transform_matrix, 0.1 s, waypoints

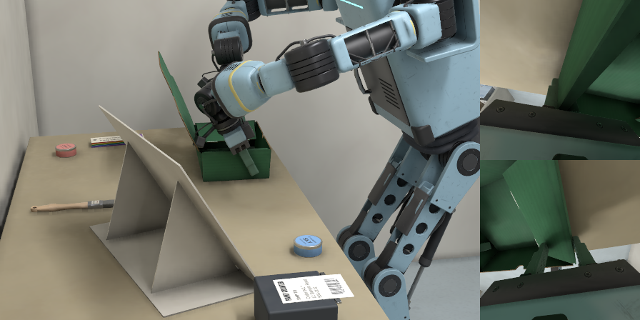R 420 -100 69, -12 14 -98, -10 -99 -13, 49. L 441 128 27, -44 5 -90, -9 -100 -1, 9. Base. Camera 833 1857 671, -19 -92 -33, -98 21 -1
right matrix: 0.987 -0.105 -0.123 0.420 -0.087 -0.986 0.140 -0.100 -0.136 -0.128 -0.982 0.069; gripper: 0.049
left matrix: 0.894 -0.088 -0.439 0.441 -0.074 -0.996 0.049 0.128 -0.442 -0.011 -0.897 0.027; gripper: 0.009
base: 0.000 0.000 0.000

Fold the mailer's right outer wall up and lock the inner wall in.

right matrix: 0.940 -0.052 -0.337 0.421 -0.082 -0.994 -0.077 -0.107 -0.331 0.100 -0.938 0.041; gripper: 0.042
left matrix: 0.868 -0.096 -0.486 0.437 -0.076 -0.995 0.061 0.129 -0.490 -0.016 -0.872 0.016; gripper: 0.000
